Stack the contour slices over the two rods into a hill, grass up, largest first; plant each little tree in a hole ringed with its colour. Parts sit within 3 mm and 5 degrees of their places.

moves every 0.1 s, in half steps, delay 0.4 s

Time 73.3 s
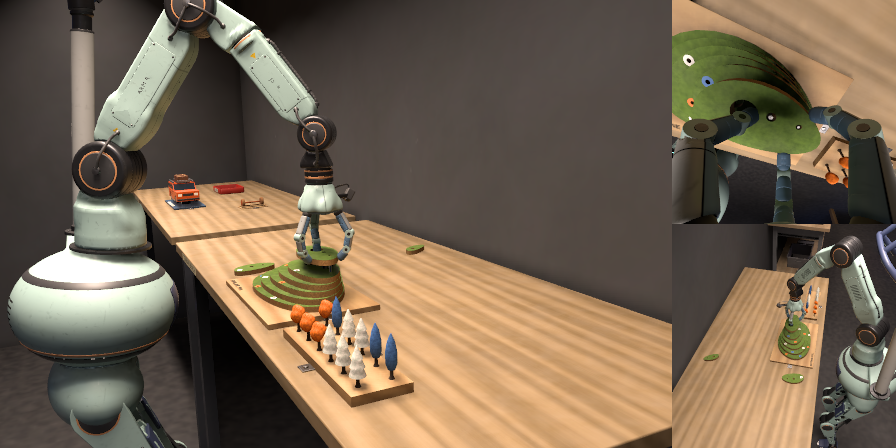C510 R487571561500600500527500404064t500461646i535520646m465520646e429444568

R500514500
R500520500
R500522500
R500518500t500507499i489495498m512495497
R500514500t500505499i491496498m509497498
Rt500502500i497499500m503499500
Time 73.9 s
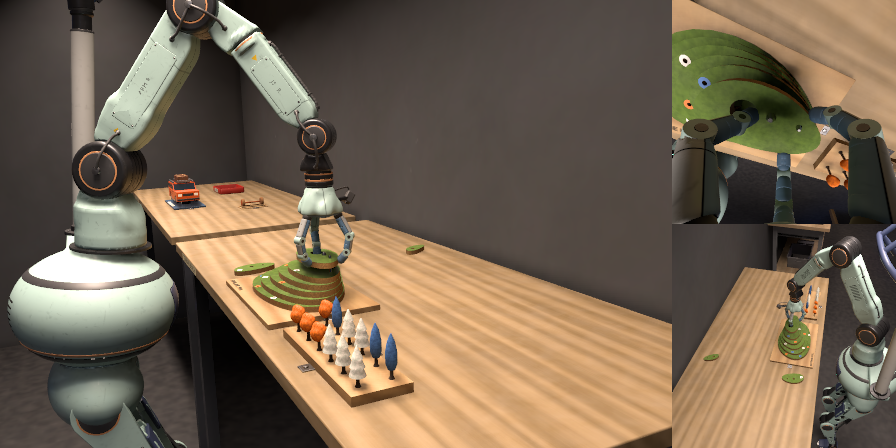C510 R487573561500600500527500404064t500461646i535520646m465520646e430445568

Rt500499500i501500500m499500500
Rt500497500i503502500m497501500
Rt500495500i504502500m496502500
hold
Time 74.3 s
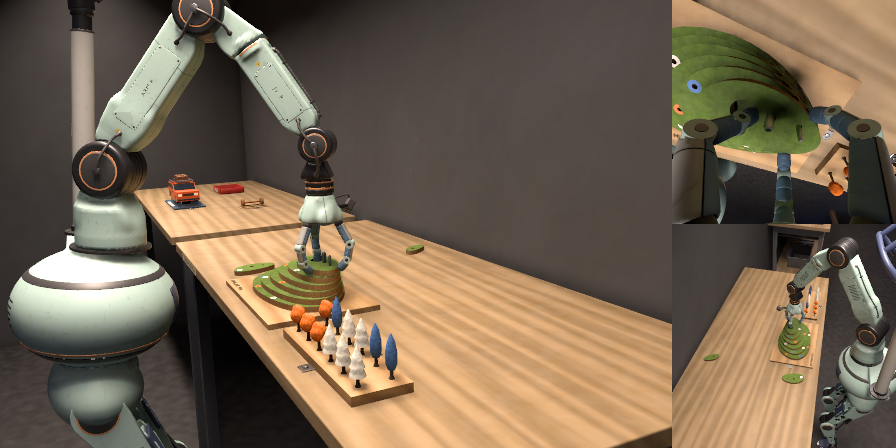C510 R487576561500600500527500404064t500460646i535520646m465520646e433447568

Rt500497500m497502500
Ri501501500
Rt500499500
hold
